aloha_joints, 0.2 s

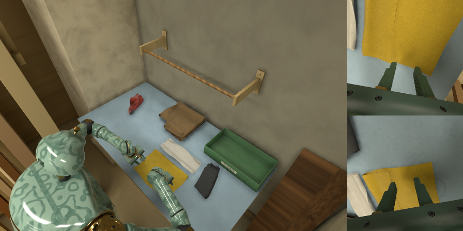R joints 57 34 -74 117 78 -115 23, 433 -119 48, 32 -1 -95, -95 0 -32, 37. L joints 66 38 -84 119 78 -106 24, 432 133 48, 32 1 -95, -95 0 -32, 37. Torso joints 351. Base. Camera 88 -549 1158, 49 52 -70, 71 -70 -2
[1.146, 0.659, -1.468, 2.075, 1.354, -1.846, 0.414, 0.34, 0.992, 0.587, -1.289, 2.050, 1.357, -2.006, 0.409, 0.34, 0.351, 0.000, 0.000, 0.000]

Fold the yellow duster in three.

[1.174, 0.642, -1.468, 2.045, 1.526, -1.876, 0.411, 0.37, 1.021, 0.581, -1.289, 2.026, 1.534, -2.047, 0.429, 0.37, 0.351, 0.000, 0.000, 0.000]
